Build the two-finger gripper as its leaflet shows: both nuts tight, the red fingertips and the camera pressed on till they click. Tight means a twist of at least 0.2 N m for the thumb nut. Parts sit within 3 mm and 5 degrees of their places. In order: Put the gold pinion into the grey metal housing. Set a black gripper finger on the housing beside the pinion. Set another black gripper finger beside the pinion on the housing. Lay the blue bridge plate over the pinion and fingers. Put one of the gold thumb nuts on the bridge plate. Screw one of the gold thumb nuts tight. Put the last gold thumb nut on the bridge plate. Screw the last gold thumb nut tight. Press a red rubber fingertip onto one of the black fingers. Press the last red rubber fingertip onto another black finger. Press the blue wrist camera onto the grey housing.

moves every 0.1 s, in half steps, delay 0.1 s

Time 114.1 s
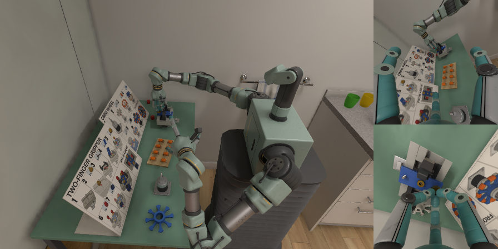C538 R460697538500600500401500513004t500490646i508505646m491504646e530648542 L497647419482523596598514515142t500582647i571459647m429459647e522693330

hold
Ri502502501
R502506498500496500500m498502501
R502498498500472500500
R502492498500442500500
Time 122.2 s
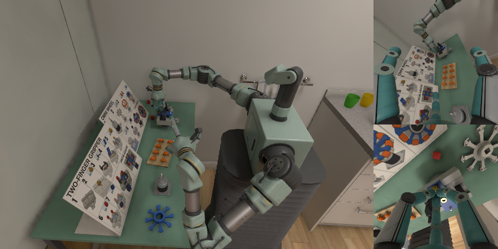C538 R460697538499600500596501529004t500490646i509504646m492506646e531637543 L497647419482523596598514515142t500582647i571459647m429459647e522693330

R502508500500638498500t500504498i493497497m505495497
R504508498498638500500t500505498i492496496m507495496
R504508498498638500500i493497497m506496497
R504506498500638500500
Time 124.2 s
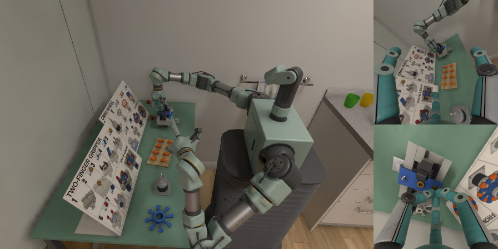C538 R460697538499600500401500516000t500492645i507503645m493504645e531648542 L497647419482523596598514515142t500582647i571459647m429459647e522693330

R502506498500496498500i497499499m502498499
R502498498500472498500i498499499
R502490498500444500500t500500501m501499499
R502488498500408500500i499500500m501499500
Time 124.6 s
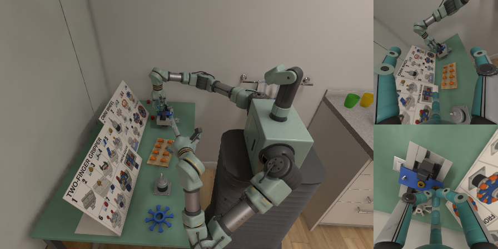C538 R460697538500600500401500512000t500492645i507504645m493504645e530647542 L497647419482523596598514515142t500582647i571459647m429459647e522693330

R504490500500384500500t500498501i501501501m498501501
R504492498500370500500
R504496498500388502500
R502496498500432502500i501501500
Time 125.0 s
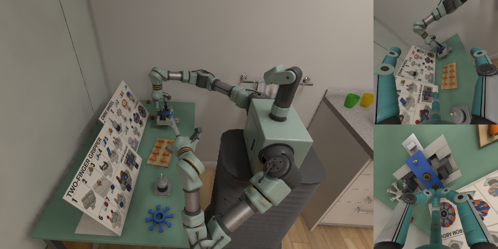C538 R460696538501600500414500449003t500490647i508504646m492505646e531644543 L497647419482523596598514515142t500582647i571459647m429459647e522693330

hold
hold
hold
hold
hold
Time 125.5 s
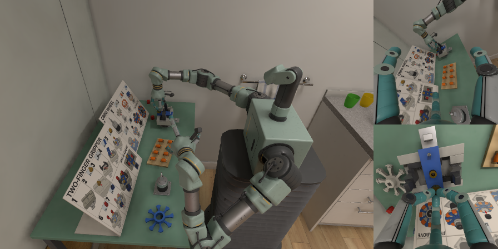C538 R460696538500600500433500426004t500490647i509505646m492505646e531643543 L497647419482523596598514515142t500582647i571459647m429459647e522693330

hold
R502496498500494500500
R502498498500470500500
R502496498500440500500
R504498498500404500500
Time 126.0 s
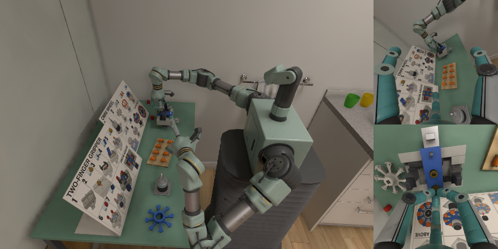C538 R460696538500600500441500419004t500490647i509505646m492505646e531643543 L497647419482523596598514515142t500582647i571459647m429459647e522693330

R504496500500380500500
R504498500500366500500
R502496498500362502500
R502496498500360500500
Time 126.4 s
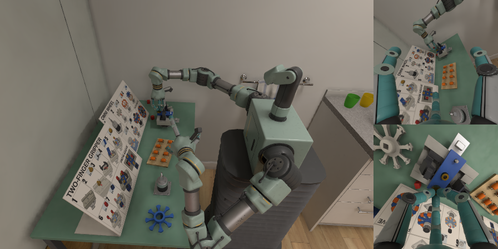C538 R460696538500600500499500400004t500490647i509505646m492505646e531641543 L497647419482523596598514515142t500582647i571459647m429459647e522693330

R502496498500360500500
R502496498500360500500
R502496498500360502500
R504496498500360502500
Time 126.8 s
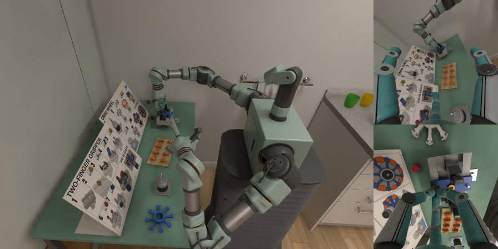C538 R460696538501600500576499435004t500490647i509505646m492505646e531638543 L497647419482523596598514515142t500582647i571459647m429459647e522693330

R504496500500360500500
R504496498500360500500
R502496498500360500500
R502498498500360500500
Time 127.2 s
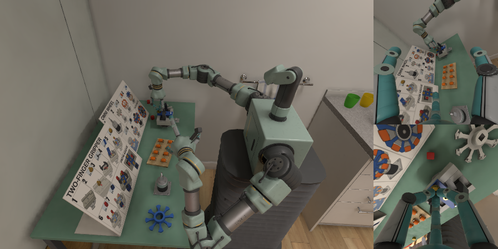C538 R460696538501600500596500528004t500490647i509505646m492505646e531635542 L497647419482523596598514515142t500582647i571459647m429459647e522693330

R502498498500362500500
R504500498500380500500
R502502498500408502500
R502506498500468502500
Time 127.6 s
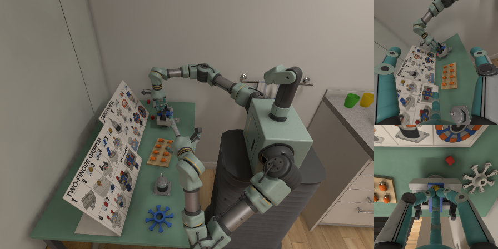C538 R460697538501600500546500589004t500490647i509505646m492505646e531634542 L497647419482523596598514515142t500582647i571459647m429459647e522693330

R502508498500528500500
R504508500500582500500
R504506500500614500500
R504506500500630500500
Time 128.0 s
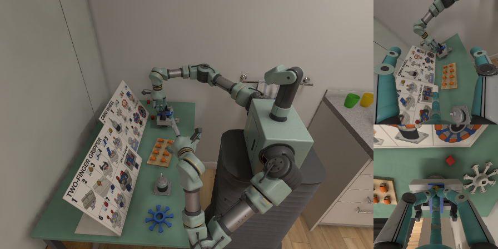C538 R460697538500600500554500584004t500491646i509505646m492506646e531634542 L498647419482523596598514515142t500582647i571459647m429459647e522693330

R502506500500634498500t500498501m499499501
R502506500500634498500i499500501
R504506500500634498500m498499501
R504506500500634500500
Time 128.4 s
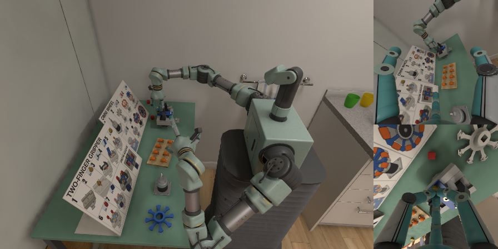C538 R460697538500600500600500509003t500491646i509505646m492506646e531636542 L497647419482523596598514515142t500582647i571459647m429459647e522693330

R504508500500634500500t500498500
R502508500500634500500
R502506498500634498500i500502500
R502506498500634498500t500499501m498500501
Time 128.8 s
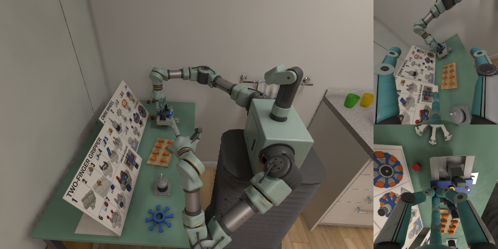C538 R460697538500600500581500442004t500489646i509504647m492505647e531638543 L497647419482523596598514515142t500582647i571459647m429459647e522693330

R502506498500634500500t500501500e494524496
R502506500500634500500i500503501m496499501
R504506500500634500500
R504506500500634500500
